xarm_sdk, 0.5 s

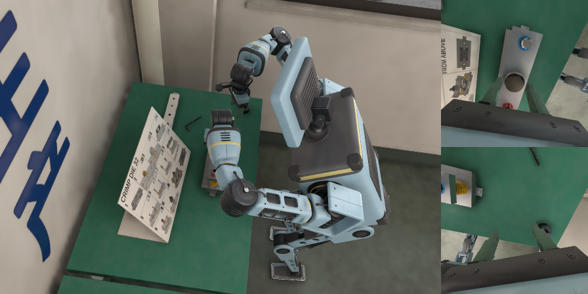R 422 -225 984, 0 0 -100, 42 -91 0, 68. L 476 15 978, 0 1 -100, -100 1 0, 49. Base. Camera 446 909 2260, 1 -59 -81, -99 -11 6
right.set_servo_cartesian([421.9, -225.4, 983.8, -180.0, 0.0, 24.9])
right.set_gripper_position(525)
left.set_servo_cartesian([475.8, 14.8, 978.2, -179.8, 0.8, -90.8])
left.set_gripper_position(380)
base.move(0.0, 0.0, 0.0)

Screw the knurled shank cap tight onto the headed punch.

right.set_servo_cartesian([405.1, -288.6, 962.8, -180.0, -0.1, 50.2])
left.set_servo_cartesian([451.7, 53.5, 1007.1, -179.8, 0.8, -68.7])
base.move(0.2, -0.1, 0.0)
